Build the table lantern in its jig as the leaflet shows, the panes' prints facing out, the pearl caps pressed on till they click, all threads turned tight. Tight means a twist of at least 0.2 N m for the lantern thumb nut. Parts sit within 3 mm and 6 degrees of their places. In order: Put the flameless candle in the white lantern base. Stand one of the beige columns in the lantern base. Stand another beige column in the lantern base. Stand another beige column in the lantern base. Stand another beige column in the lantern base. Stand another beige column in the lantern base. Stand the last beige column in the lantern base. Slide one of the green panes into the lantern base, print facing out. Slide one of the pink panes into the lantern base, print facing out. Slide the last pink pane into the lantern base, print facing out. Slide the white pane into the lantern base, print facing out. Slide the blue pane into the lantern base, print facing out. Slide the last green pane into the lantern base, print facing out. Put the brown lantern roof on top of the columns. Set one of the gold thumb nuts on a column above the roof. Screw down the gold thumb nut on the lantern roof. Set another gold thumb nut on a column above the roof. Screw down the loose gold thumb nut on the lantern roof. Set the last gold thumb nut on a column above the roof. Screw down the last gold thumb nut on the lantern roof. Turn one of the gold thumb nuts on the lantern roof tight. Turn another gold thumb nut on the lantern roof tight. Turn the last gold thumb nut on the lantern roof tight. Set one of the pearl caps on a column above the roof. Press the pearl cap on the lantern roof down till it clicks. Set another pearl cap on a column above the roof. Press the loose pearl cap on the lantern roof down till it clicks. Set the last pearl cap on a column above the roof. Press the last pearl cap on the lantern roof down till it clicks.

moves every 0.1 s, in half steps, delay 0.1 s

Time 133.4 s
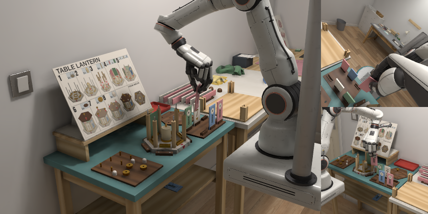C521 R535619632500600501598500479000t521554676i533575678m508575678r487558585l472556578e574522566

R460472493502440498500
R462476495502440498500
R462478495502440498500
R462480495502442500500
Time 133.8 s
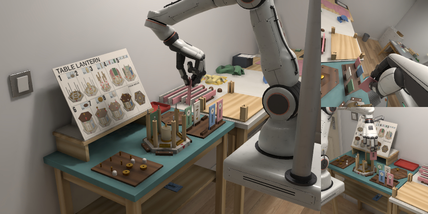C521 R527614632501600501597498525000t521554676i533575678m508575678r487558585l472556578e576520559

R462480495502440500500
R464480496502440500500
R464478496502440500500
R462478495502442500500
